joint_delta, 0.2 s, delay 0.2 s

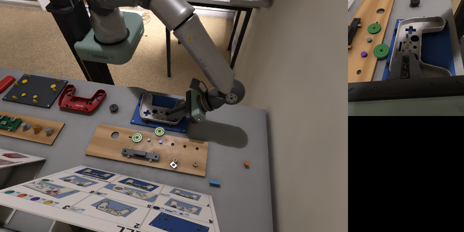R joints 40 61 14 74 -42 97 -22, 402 -360 37, -81 -14 -57, -17 99 0, 11. Torso joints 443. Base. Camera 489 -742 615, -11 54 -83, 98 20 0

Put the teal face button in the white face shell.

R500500500500500500500515 B500500500
